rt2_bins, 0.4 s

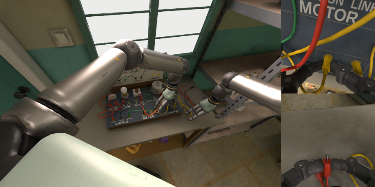R 613 -200 28, -5 8 -100, -57 82 10, 8, tips 0 -15 129, 23 90 139, 0 11 131, -23 89 140. L 567 14 65, -23 -7 -97, 65 -75 -11, 5, tips 0 10 143, 23 -78 145, 0 -13 145, -23 -78 145. Base. Head 22 50. Camera 125 28 684, 59 24 -77, 38 -93 0

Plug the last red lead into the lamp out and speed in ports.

0 128 128 128 128 128 128 255 128 128 128 128 128 128 128 128 128 128 128 128 128 128 133 128 128 128 242 128 144 136 128 128 128 128 103 143 128 128 128 128 128 128 128 128
